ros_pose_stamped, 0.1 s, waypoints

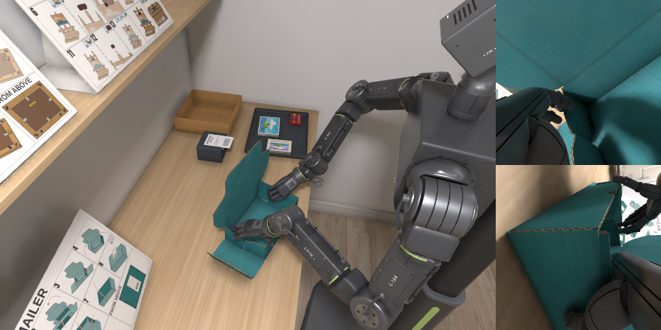R 457 -108 839, 63 -12 -76, 19 98 0, 14, tips 12 29 103, 16 57 105, 4 55 105, -10 52 102, -23 53 92. L 454 119 868, 6 0 -100, -100 1 -6, 81, tips 13 23 96, 18 -95 100, 3 -103 97, -10 -92 101, -24 -90 84. Base. Camera 252 688 1763, 27 -68 -69, -93 -38 1
right_pose: {position: {x: 0.4574, y: -0.1075, z: 0.8394}, orientation: {x: 0.088, y: 0.935, z: -0.033, w: 0.341}}
right_gripper: {position: 0.0141}
right_thumb: {thumb_x: 0.0120, thumb_y: 0.0292, thumb_z: 0.1026}
right_index: {index_x: 0.0161, index_y: 0.0566, index_z: 0.1048}
right_middle: {middle_x: 0.0038, middle_y: 0.0551, middle_z: 0.1048}
right_ring: {ring_x: -0.0104, ring_y: 0.0520, ring_z: 0.1021}
right_little: {little_x: -0.0233, little_y: 0.0529, little_z: 0.0921}
left_pose: {position: {x: 0.4539, y: 0.1193, z: 0.8680}, orientation: {x: -0.703, y: 0.711, z: -0.022, w: 0.021}}
left_gripper: {position: 0.0806}
left_thumb: {thumb_x: 0.0130, thumb_y: 0.0225, thumb_z: 0.0963}
left_index: {index_x: 0.0175, index_y: -0.0951, index_z: 0.1003}
left_middle: {middle_x: 0.0029, middle_y: -0.1032, middle_z: 0.0969}
left_ring: {ring_x: -0.0104, ring_y: -0.0924, ring_z: 0.1010}
left_little: {little_x: -0.0239, little_y: -0.0903, little_z: 0.0842}
base: {forward: 0.0000, left: 0.0000, turn_left: 0.000}

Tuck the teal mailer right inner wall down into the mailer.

right_pose: {position: {x: 0.4593, y: -0.1068, z: 0.8334}, orientation: {x: 0.086, y: 0.936, z: -0.031, w: 0.341}}
right_gripper: {position: 0.0003}
right_thumb: {thumb_x: 0.0111, thumb_y: 0.0291, thumb_z: 0.1027}
right_index: {index_x: 0.0161, index_y: 0.0574, index_z: 0.1048}
right_middle: {middle_x: 0.0045, middle_y: 0.0549, middle_z: 0.1051}
right_ring: {ring_x: -0.0104, ring_y: 0.0529, ring_z: 0.1021}
right_little: {little_x: -0.0233, little_y: 0.0528, little_z: 0.0921}
left_pose: {position: {x: 0.4543, y: 0.1190, z: 0.8641}, orientation: {x: -0.706, y: 0.708, z: -0.007, w: 0.012}}
left_thumb: {thumb_x: 0.0126, thumb_y: 0.0223, thumb_z: 0.0965}
left_index: {index_x: 0.0174, index_y: -0.0946, index_z: 0.1006}
left_middle: {middle_x: 0.0033, middle_y: -0.0980, middle_z: 0.0995}
left_ring: {ring_x: -0.0104, ring_y: -0.0922, ring_z: 0.1010}
left_little: {little_x: -0.0239, little_y: -0.0904, little_z: 0.0843}
base: {forward: -0.0002, left: 0.0004, turn_left: 0.000}
